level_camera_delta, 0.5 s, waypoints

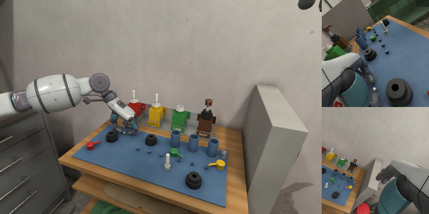R 174 -37 209, 0 100 0, 46 0 89, 119, tips 21 -14 152, 30 130 154, 6 130 155. L -152 467 658, 0 100 0, -96 0 27, 12, tips 24 -35 133, 26 -81 135, 9 -54 93. Camera 472, 1 44 90, 100 -2 0

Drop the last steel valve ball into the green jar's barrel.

R500500499t500500500i500500500 L500500499500500500493t500495500i500504501m500500500
